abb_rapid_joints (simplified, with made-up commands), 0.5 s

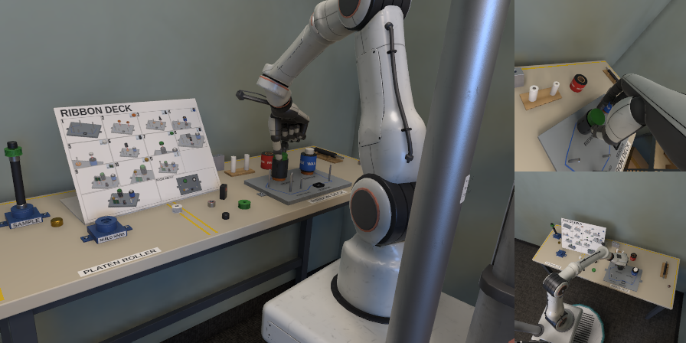R joints 22 15 106 -62 45 70, 605 -323 106, 4 -8 -100, 37 -92 9, 22, tips 16 37 176, 23 95 178, 9 64 89, -15 61 79, -31 60 72. Torso joints 428. Base. Camera -204 604 450, 67 -67 -32, -70 -71 5
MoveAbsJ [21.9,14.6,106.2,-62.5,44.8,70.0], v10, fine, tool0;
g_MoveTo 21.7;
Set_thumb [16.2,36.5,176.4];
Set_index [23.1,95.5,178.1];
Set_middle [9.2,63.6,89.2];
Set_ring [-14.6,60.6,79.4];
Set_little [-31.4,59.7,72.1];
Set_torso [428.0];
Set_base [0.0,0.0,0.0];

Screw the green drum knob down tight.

MoveAbsJ [18.8,19.1,100.0,-66.4,60.7,76.8], v50, fine, tool0;
g_MoveTo 6.5;
Set_thumb [28.8,76.8,163.2];
Set_index [27.4,57.7,164.0];
Set_middle [9.2,63.1,89.2];
Set_ring [-15.0,61.0,78.9];
Set_little [-30.9,59.7,72.2];
Set_base [0.2,0.0,0.0];
